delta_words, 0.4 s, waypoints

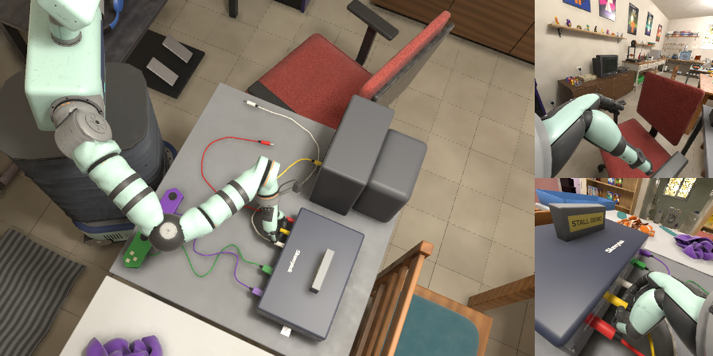R 109 1272 375, 48 87 -8, -37 12 -92, 2, tips 14 28 90, 15 49 92, 6 37 53. L -65 1070 1092, 45 65 -61, -82 3 -57, 81, tips 13 10 103, 18 -89 104, 3 -89 105. Base. Camera 1305, 5 92 39, 100 -5 0

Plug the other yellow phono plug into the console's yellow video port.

R right 1 down 1 tipaway 0 open 4t500498500i500502500m500500500 L right 0 B500500500
